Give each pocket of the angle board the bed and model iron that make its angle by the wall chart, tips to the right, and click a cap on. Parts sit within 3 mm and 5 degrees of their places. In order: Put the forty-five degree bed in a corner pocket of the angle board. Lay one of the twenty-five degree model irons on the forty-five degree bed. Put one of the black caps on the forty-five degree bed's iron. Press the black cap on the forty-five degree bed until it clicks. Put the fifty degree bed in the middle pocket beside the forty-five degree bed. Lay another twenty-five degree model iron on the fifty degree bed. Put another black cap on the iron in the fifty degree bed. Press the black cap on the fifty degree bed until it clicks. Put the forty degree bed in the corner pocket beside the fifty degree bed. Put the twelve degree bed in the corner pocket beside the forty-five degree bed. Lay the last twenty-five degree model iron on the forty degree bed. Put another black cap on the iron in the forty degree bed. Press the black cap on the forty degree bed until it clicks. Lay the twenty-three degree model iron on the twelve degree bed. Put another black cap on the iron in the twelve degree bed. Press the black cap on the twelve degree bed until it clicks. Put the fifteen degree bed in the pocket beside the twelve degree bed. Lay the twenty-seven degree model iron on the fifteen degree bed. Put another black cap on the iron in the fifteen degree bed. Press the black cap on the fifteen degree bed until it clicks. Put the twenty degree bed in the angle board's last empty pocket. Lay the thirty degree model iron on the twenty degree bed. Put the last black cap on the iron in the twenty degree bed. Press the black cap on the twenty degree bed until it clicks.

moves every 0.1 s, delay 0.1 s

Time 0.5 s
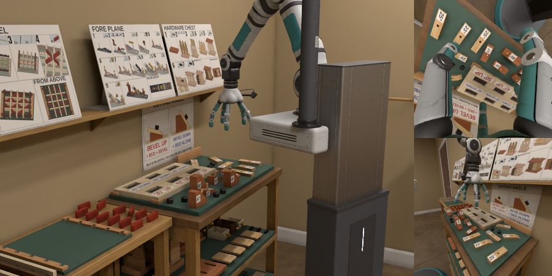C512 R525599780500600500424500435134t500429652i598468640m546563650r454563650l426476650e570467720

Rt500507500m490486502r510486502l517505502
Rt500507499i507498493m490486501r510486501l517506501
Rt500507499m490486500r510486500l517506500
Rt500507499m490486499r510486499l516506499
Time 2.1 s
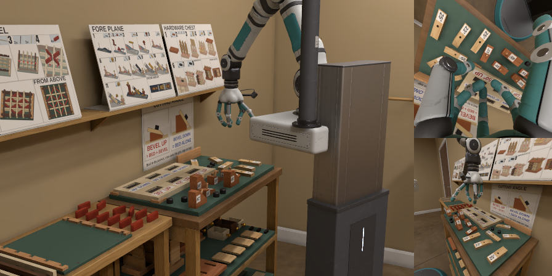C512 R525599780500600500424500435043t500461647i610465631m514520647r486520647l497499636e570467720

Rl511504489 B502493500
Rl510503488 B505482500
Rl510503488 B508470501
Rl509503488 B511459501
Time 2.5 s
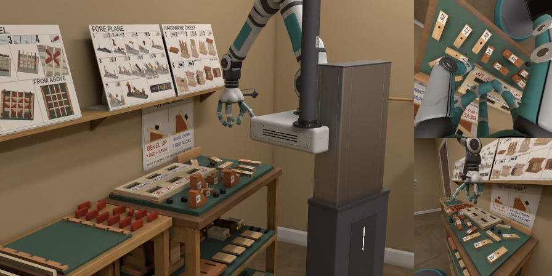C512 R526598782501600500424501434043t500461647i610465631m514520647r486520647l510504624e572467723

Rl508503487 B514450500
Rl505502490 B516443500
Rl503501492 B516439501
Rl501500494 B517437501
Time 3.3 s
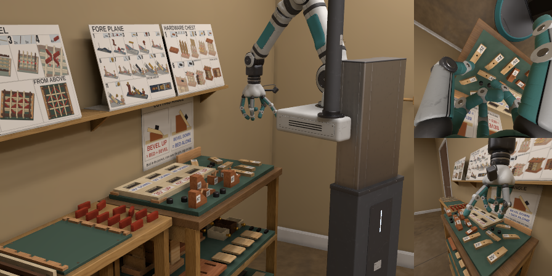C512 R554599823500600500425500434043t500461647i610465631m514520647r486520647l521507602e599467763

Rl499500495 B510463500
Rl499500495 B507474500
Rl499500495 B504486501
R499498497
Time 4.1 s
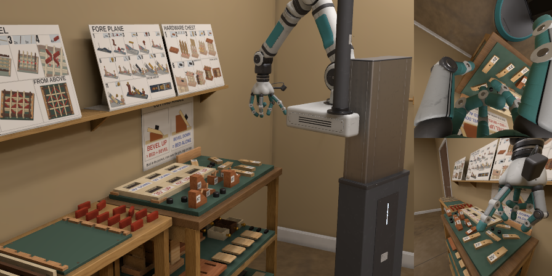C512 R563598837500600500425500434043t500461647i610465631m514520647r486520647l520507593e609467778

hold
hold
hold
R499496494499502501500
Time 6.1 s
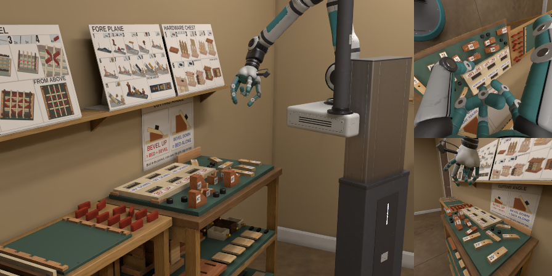C512 R533573771468584456406479529043t500461647i610465631m514520647r486520647l520507593e621459755

R482484459484514499500
R486486467486511499500
R490489475489508499500
R494493483493505499500
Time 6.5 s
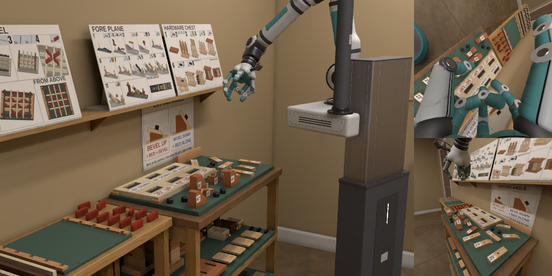C512 R526567754461574446413490549043t500461647i610465631m514520647r486520647l520507593e623459752

R496495489496503500500
R498497493497502500500
R499498496
hold
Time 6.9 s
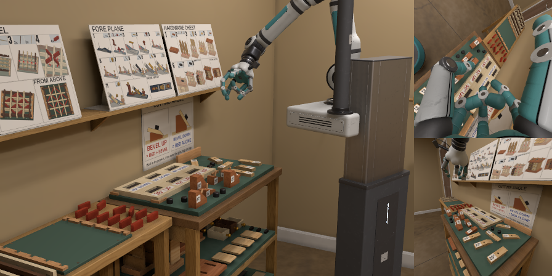C512 R524565750459572443416494553043t500461647i610465631m514520647r486520647l520507593e624459751

R501498500
hold
hold
hold
R501501500
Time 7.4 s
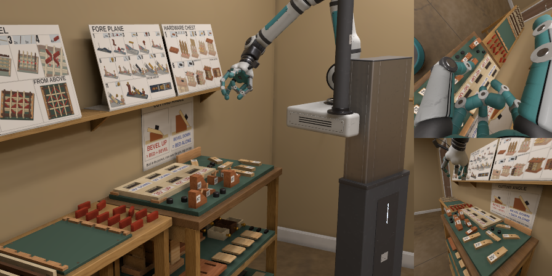C512 R524565749459571443416494553043t500461647i610465631m514520647r486520647l520507593e624459751

R501504500e500504500
R501508500e500509500
R502512500e501514500
R502516500e501518500
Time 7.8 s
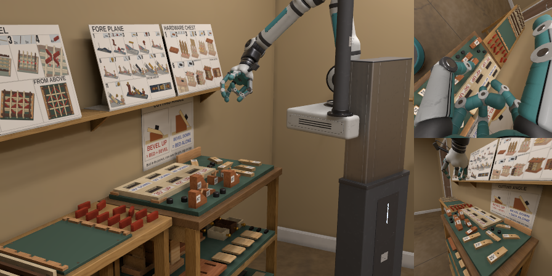C512 R524568749459571443416494553043t500461647i610465631m514520647r486520647l520507593e623460751

R501520501e500521500
R501524501e498522501
R501526500e496522502
R502524500e498521501
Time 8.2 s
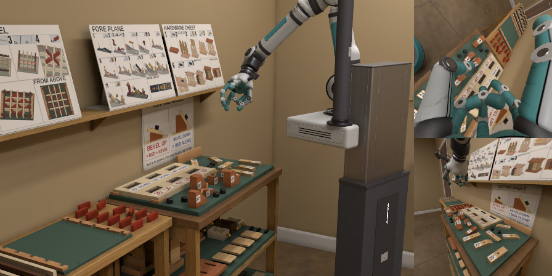C512 R524577749459571443416494553043t500461647i610465631m514520647r486520647l520507593e623469751

R502520500e500521500
R501519501e501521500
R501520500e500521500
R501521500e499521500
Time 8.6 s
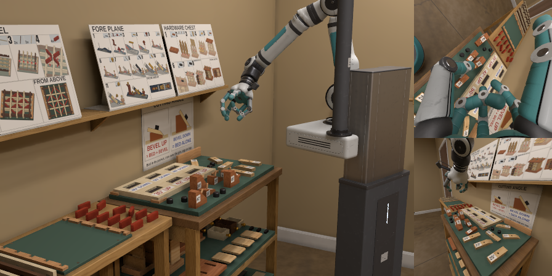C512 R524587749459571443416494553043t500461647i610465631m514520647r486520647l520507593e622478752

R501520500e500521500
R501520501e500521500
R502519500e501521500
R502519500e501521499
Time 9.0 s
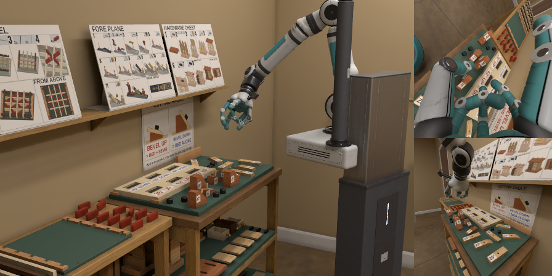C512 R524596749459571443416494553043t500461647i610465631m514520647r486520647l520507593e622487752

R501520500e500521500
R501520500e500521500
R501521500e500521500
R501521500e500521500
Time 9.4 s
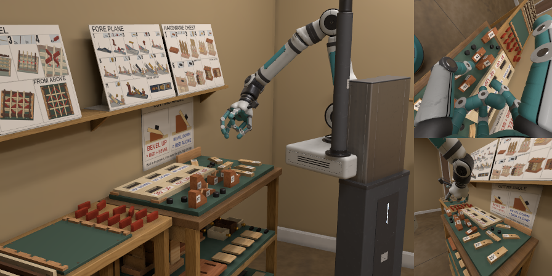C512 R524605749459571443416494553043t500461647i610465631m514520647r486520647l520507593e622496752

R501521501e500521500
R501520501e500521500
R502520500e501521500
R502520500e500521500
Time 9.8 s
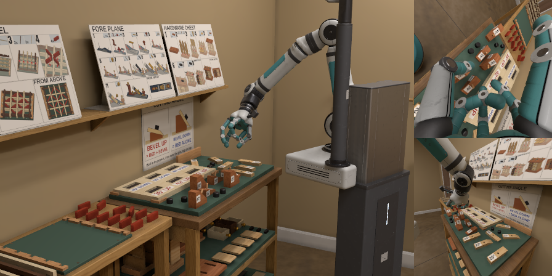C512 R524614749459571443416494553043t500461647i610465631m514520647r486520647l520507593e622505752

R501519500e501521500
R501520500e500521500
R501520500e500521500
R501520500e500521500
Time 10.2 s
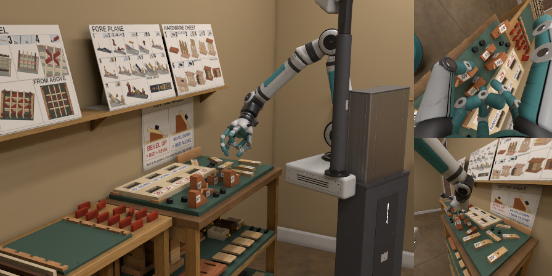C512 R524623749459571443416494553043t500461647i610465631m514520647r486520647l520507593e622514752

R501519501e501521499
R501516500e503521498
R501511500e504517498
R501506500e502509499
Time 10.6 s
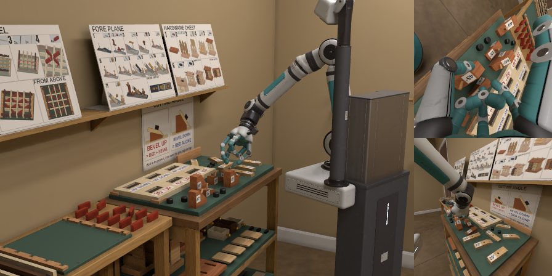C512 R524631749459571443416494553043t500461647i610465631m514520647r486520647l520507593e623523751

hold
hold
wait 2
R501504500
R500509499
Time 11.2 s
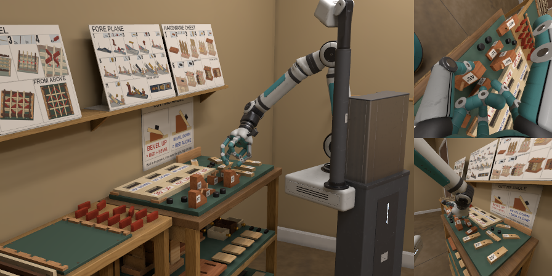C512 R524632749459571443416494553043t500461647i610465631m514520647r486520647l520507593e623525751

R500516498501499500500
R500519499
R500519500
R501517500
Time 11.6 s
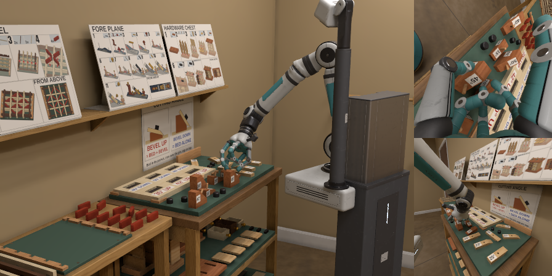C512 R523638749460572444415494552043t500461647i610465631m514520647r486520647l520507593e619526753

R503512499
R504506498
R504502499
R502500500
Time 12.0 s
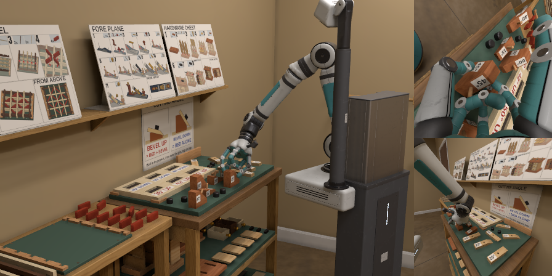C512 R524644748460572444415494552043t500461647i610465631m514520647r486520647l520507593e616527755

hold
hold
Rt500513501
hold
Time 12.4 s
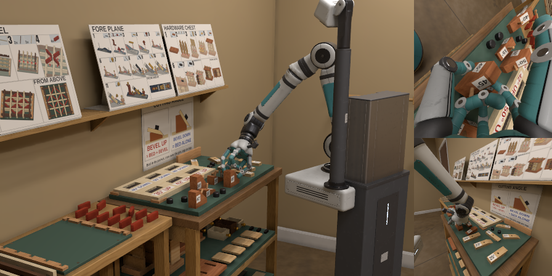C512 R524644748460572444415494553043t500461647i610465631m514520647r486520647l520507593e616527755

Rt500514500
Rt500508499
Rt500506499
Rt500508497m500499499
